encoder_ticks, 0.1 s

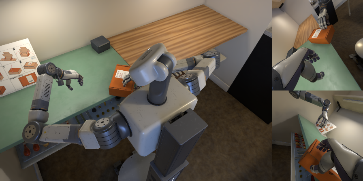R joints 57 73 -82 137 45 -22 24, 407 -112 928, 23 34 -91, 51 76 41, 65, tips 15 7 124, 21 87 125, 4 87 125, -13 88 121, -27 89 109. L joints 62 47 -49 91 100 -83 -47, 548 193 987, 0 -4 -100, -9 100 -4, 47, tips 15 -16 124, 22 -78 126, 4 -78 126, -12 -78 122, -27 -81 109. Torso joints 684. Base. Camera -273 343 1873, 51 -38 -77, -57 -82 3
2702,2874,1111,3601,2558,1801,2324,65,15,7,124,21,87,125,4,87,125,-13,88,121,-27,89,109,2751,2580,1489,3088,3184,1107,1509,47,15,-16,124,22,-78,126,4,-78,126,-12,-78,122,-27,-81,109,684,0,0,2048

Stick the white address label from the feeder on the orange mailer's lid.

2683,2850,1137,3595,2517,1774,2370,65,15,6,124,21,86,125,4,87,125,-13,88,122,-27,90,109,2752,2579,1489,3087,3183,1107,1509,48,15,-16,125,22,-78,126,4,-78,126,-12,-78,122,-28,-81,109,684,0,0,2048
